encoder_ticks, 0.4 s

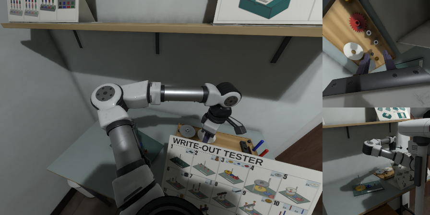R joints -45 109 77 125 68 90 39, 587 -136 1063, 1 0 -100, -86 51 0, 38. Torso joints 672. Base. Camera 255 15 1475, 77 14 -63, 17 -98 0
1535,3283,2922,3470,2818,3069,2489,38,672,0,0,2048

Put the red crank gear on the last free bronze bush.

1718,3266,2979,3396,2860,3057,2250,38,670,0,0,2048
